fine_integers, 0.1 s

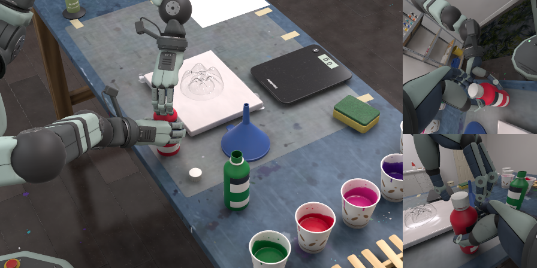R 438 252 81, -1 81 -58, 100 1 0, 51, tips 13 6 105, 17 70 106, 3 70 106, -10 68 102. L 437 253 149, 1 0 -100, -6 100 0, 47, tips 13 -10 105, 18 -70 106, 3 -70 105, -11 -70 102. Camera 849 -787 1104, -22 69 -69, 96 27 -3
43767,25220,8086,-16400,-16532,-8442,5149,1280,595,10479,1750,7011,10558,347,6997,10563,-1032,6774,10215,43730,25339,14874,-935,31326,18,4723,1271,-1005,10458,1783,-7002,10563,315,-6976,10497,-1054,-7015,10224

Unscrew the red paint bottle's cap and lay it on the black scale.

43743,25206,8102,-16399,-16534,-8441,4753,1279,828,10479,1750,6611,10558,347,7097,10563,-1032,6274,10215,43731,25336,14654,-939,31318,16,4804,1281,-886,10459,1814,-6954,10563,313,-6977,10495,-1057,-6988,10223
